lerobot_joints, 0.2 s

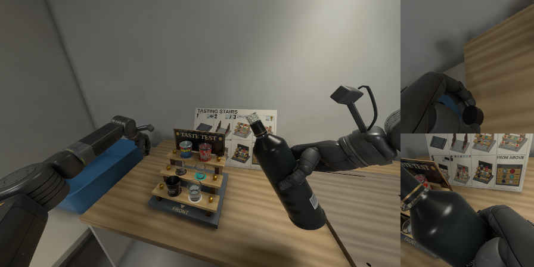R joints 131 55 -101 112 -65 56 -106, 446 -90 209, -27 68 -69, 95 7 -30, 58, tips 12 12 124, 20 84 125, 4 85 126, -13 89 122, -28 99 105. L joints 100 49 -81 53 72 -64 21, 682 478 66, 1 0 -100, -96 -27 0, 24, tips 15 -26 124, 24 -65 126, 6 -65 125, -10 -40 59, -21 -40 53. Torso joints 208. Base. Head 14 17. Camera 153 23 447, 88 24 -41, 25 -97 -3
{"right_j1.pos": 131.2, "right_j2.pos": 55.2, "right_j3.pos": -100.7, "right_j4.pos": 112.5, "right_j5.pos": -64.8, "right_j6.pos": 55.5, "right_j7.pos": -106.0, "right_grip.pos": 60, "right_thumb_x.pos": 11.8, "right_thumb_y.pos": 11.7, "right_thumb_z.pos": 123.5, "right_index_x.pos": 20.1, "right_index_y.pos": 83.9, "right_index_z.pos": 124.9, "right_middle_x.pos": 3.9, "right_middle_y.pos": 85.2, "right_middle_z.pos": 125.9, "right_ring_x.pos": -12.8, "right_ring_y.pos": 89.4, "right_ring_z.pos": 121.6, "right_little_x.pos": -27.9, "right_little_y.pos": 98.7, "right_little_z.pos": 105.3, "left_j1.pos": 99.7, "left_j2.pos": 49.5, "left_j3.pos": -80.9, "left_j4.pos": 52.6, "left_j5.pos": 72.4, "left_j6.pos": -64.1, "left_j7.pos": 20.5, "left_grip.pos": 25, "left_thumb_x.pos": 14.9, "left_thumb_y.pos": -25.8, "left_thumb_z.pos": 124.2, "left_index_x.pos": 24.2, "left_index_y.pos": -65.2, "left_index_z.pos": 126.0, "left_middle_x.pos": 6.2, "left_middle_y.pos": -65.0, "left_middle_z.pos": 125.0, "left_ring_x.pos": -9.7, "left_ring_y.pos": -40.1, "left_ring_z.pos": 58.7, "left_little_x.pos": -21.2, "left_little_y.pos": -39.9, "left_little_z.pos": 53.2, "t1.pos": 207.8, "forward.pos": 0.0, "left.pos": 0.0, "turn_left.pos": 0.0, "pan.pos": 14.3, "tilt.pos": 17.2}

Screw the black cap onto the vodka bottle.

{"right_j1.pos": 131.5, "right_j2.pos": 55.0, "right_j3.pos": -100.6, "right_j4.pos": 112.2, "right_j5.pos": -64.7, "right_j6.pos": 56.2, "right_j7.pos": -106.1, "right_grip.pos": 45, "right_thumb_x.pos": 17.5, "right_thumb_y.pos": 48.3, "right_thumb_z.pos": 115.0, "right_index_x.pos": 20.1, "right_index_y.pos": 60.8, "right_index_z.pos": 122.1, "right_middle_x.pos": 4.6, "right_middle_y.pos": 71.0, "right_middle_z.pos": 123.8, "right_ring_x.pos": -12.1, "right_ring_y.pos": 84.7, "right_ring_z.pos": 120.8, "right_little_x.pos": -27.9, "right_little_y.pos": 99.3, "right_little_z.pos": 105.2, "left_j1.pos": 99.6, "left_j2.pos": 49.6, "left_j3.pos": -80.9, "left_j4.pos": 52.7, "left_j5.pos": 72.4, "left_j6.pos": -64.0, "left_j7.pos": 20.6, "left_grip.pos": 10, "left_thumb_x.pos": 16.4, "left_thumb_y.pos": -39.3, "left_thumb_z.pos": 121.2, "left_index_x.pos": 22.5, "left_index_y.pos": -56.7, "left_index_z.pos": 123.5, "left_middle_x.pos": 6.1, "left_middle_y.pos": -60.4, "left_middle_z.pos": 123.4, "left_ring_x.pos": -9.8, "left_ring_y.pos": -40.7, "left_ring_z.pos": 57.5, "left_little_x.pos": -21.0, "left_little_y.pos": -40.5, "left_little_z.pos": 51.8, "t1.pos": 208.0, "forward.pos": 0.1, "left.pos": 0.1, "turn_left.pos": 0.0, "pan.pos": 14.3, "tilt.pos": 17.2}
